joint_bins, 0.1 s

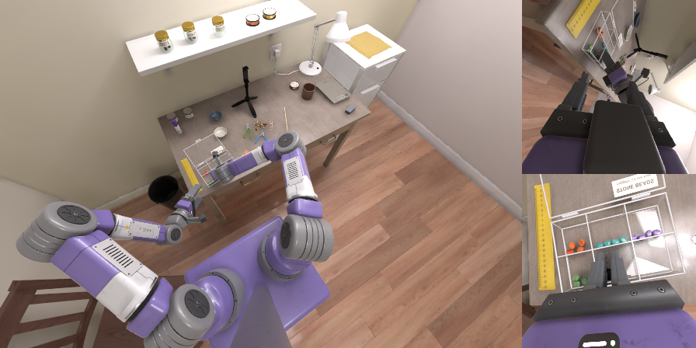R joints 35 84 44 103 36 -56 90, 547 -86 25, 57 4 -82, 6 -100 0, 14. L joints 14 56 -1 135 137 57 -118, 426 45 138, 62 -63 -46, 32 -33 89, 70. Torso joints 260. Camera 23 -32 943, 38 -23 -89, -52 -85 0

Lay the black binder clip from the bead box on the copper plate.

128 124 130 131 131 127 128 32 128 128 128 128 128 128 128 190 128
